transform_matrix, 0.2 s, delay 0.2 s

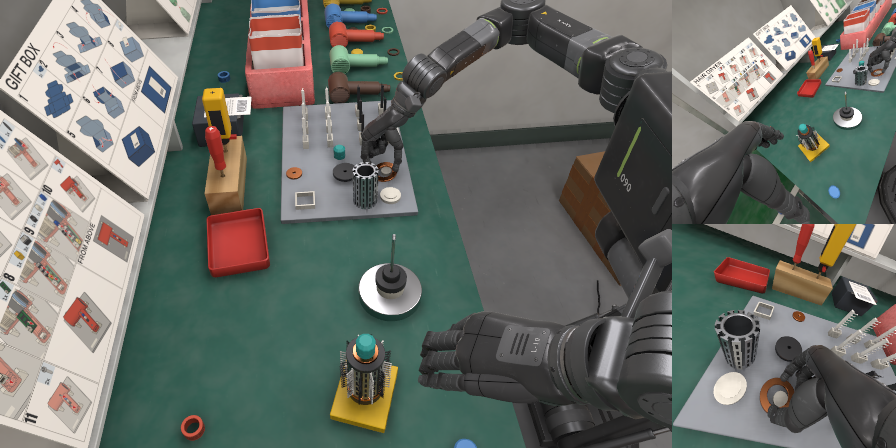R 463 -306 37, -9 31 -95, 97 -19 -15, 25, tips 15 18 124, 16 71 125, 7 44 64, -10 41 57, -21 40 52. L 435 350 334, -9 -15 -98, -86 50 0, 96, tips 15 12 123, 21 -106 124, 4 -106 125, -13 -107 122, -28 -104 102. Base. Camera 594 593 840, -1 -67 -74, -100 6 -3
right matrix: 0.224 0.971 -0.085 0.463 0.931 -0.188 0.313 -0.306 0.288 -0.149 -0.946 0.037; gripper: 0.025; thumb: 0.015 0.018 0.124; index: 0.016 0.071 0.125; middle: 0.007 0.044 0.064; ring: -0.010 0.041 0.057; little: -0.021 0.040 0.052
left matrix: -0.494 -0.865 -0.091 0.435 -0.851 0.502 -0.152 0.350 0.177 0.002 -0.984 0.334; gripper: 0.096; thumb: 0.015 0.012 0.123; index: 0.021 -0.106 0.124; middle: 0.004 -0.106 0.125; ring: -0.013 -0.107 0.122; little: -0.028 -0.104 0.102
base: 0.000 0.000 0.000

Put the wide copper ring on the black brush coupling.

right matrix: 0.219 0.973 -0.070 0.464 0.928 -0.186 0.322 -0.305 0.301 -0.136 -0.944 0.090; gripper: 0.010; thumb: 0.016 0.030 0.123; index: 0.017 0.060 0.123; middle: 0.007 0.045 0.063; ring: -0.011 0.042 0.057; little: -0.022 0.042 0.051
left matrix: -0.494 -0.865 -0.091 0.436 -0.851 0.502 -0.153 0.350 0.178 0.002 -0.984 0.334
